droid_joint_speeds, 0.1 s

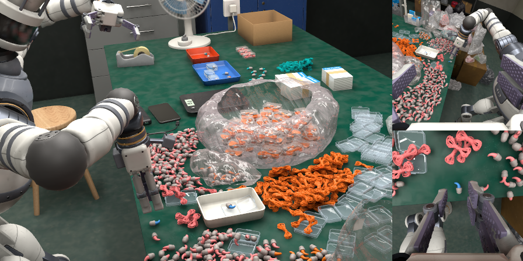R joints 164 74 46 142 94 81 77, 308 -278 810, 14 -3 -99, -24 -97 0, 32. L joints 155 69 68 106 -5 -65 129, 355 129 1082, -9 -96 -27, -96 1 28, 120. Torso joints 372. Camera 105 -1182 1410, 30 85 -43, 93 -36 -7

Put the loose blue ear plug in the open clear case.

[-0.05, -0.01, -0.04, 0.01, -0.08, -0.05, 0.02, 0.73, 0.00, 0.00, 0.00, -0.01, 0.00, -0.01, 0.00, 0.00, 0.000]
